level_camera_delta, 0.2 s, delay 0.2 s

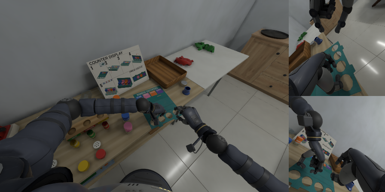R 181 518 318, -30 72 63, -31 -70 65, 17, tips 15 25 124, 15 69 125, 6 44 75, -10 40 66, -21 39 60. L 87 622 347, 0 100 0, -87 0 -50, 12, tips 17 -28 106, 18 -67 107, 6 -43 75, -10 -40 66, -21 -39 59. Base. Camera 657, 0 76 65, 100 0 0

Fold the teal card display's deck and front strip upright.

R500500500500500500499t499499500i500500500m500500500r500500501l500500501 L501536500500500500497t500498499i500502499m500500499r500500499l500500500 B500500500
